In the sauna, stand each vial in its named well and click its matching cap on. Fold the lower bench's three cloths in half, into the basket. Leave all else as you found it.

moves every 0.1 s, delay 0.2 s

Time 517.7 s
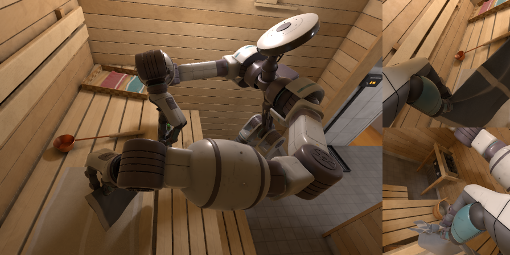C544 R492628362478597485577508437000t520545654i530561654m506560655e484632478 L454628312475596488577512437000t520455654i530438655m506440654e591605319

R500499501
hold
R500500501
hold
hold
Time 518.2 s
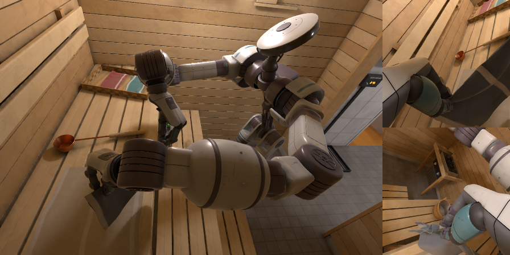C544 R492628362478597485577508437000t520545654i530561654m506560655e484632478 L454628313475596488577512437000t520455654i530438655m506440654e591605319

hold
hold
hold
hold
L499500500
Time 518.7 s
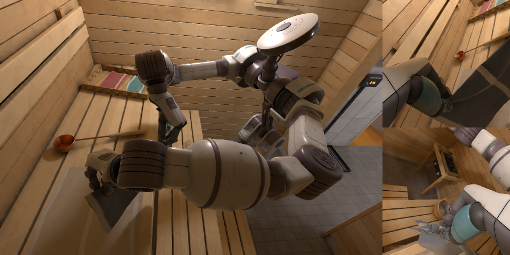C544 R492628362478597485577508437000t520545654i530561654m506560655e484632478 L454628313475596488577512437000t520455654i530438655m506440654e591605319

Re502505496
Re506515488
R500500499e510524482
Re512526478
Re513525477
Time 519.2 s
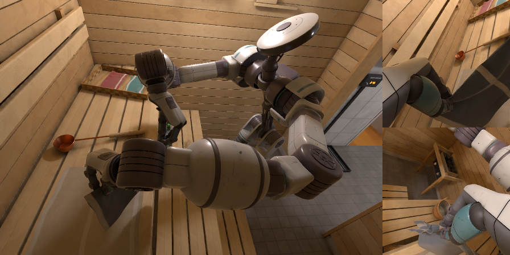C544 R492628362479597485578507437000t520545654i530561654m506560655e486638474 L454628313475596488577512437000t520455654i530438655m506440654e591605319

Re514523478
Re511515484
hold
hold
hold
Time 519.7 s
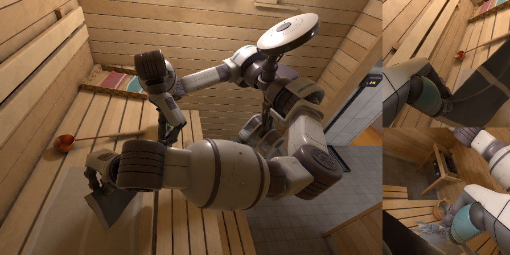C544 R492628362479597485577507437000t520545654i530561654m506560655e491647465 L454628312475596488577512437000t520455654i530438655m506440654e591605319

hold
hold
R500500500
B500500497
B500499489
L500500501 B501498479
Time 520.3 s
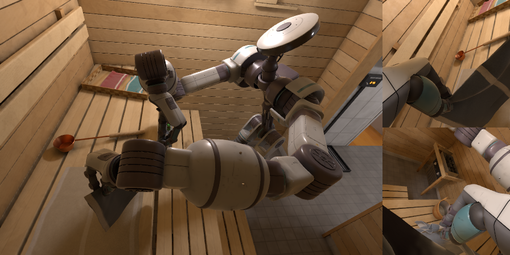C544 R492628362478597485577508437000t520545654i530561654m506560655e491647466 L453628313475596488576512437000t520455654i530438655m506440654e591605319

B501497469
L498500503500500499500 B502497460
L498500502 B502496451
B502495443
B502494436
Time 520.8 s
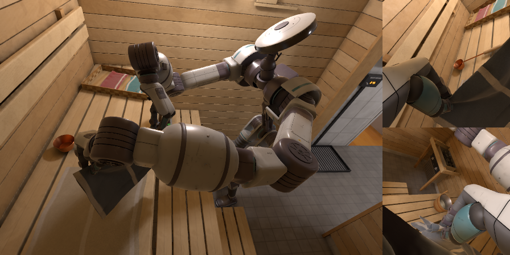C544 R478628380477597488569508428000t520545654i530562654m506560655e489647483 L434628336474596491568512428000t520455654i530438655m506440654e571605326

B502494429
B502494424
B502494419
B503493417
B503493415
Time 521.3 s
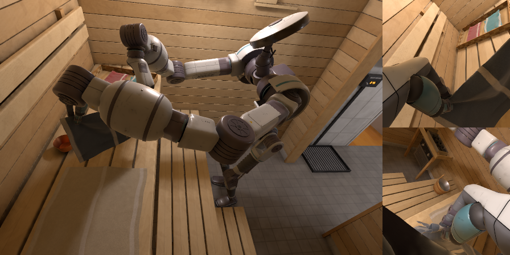C544 R456628425475597494549508413000t520545654i530562654m506560655e493647522 L402628393473596498548511413000t520455654i530437655m506440654e532605350

B503493414
B502493414
L501499500500500501500 B502493417
B502493420
B503494424
